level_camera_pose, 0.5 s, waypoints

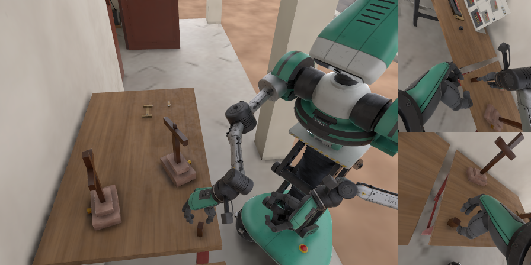R 5 769 467, 1 100 0, -98 0 18, 38, tips 14 20 125, 24 73 126, 6 73 126, -10 40 66, -22 39 60. L 199 684 450, -84 30 45, 28 -47 84, 18, tips 17 -23 107, 17 -70 108, 6 -44 74, -10 -40 66, -21 -39 60. Base. Camera 855, 0 65 76, 100 0 0
R501692367501600500402500518038t500500500i500500500m500500500r500500500l500500500 L550671363416530545528453584018t500500500i500500500m500500500r500500500l500500500 B500500500

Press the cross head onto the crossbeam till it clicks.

R501702367501600500402500520028t501504499i499496500m500496499r500500501l501500501 Ll500500499
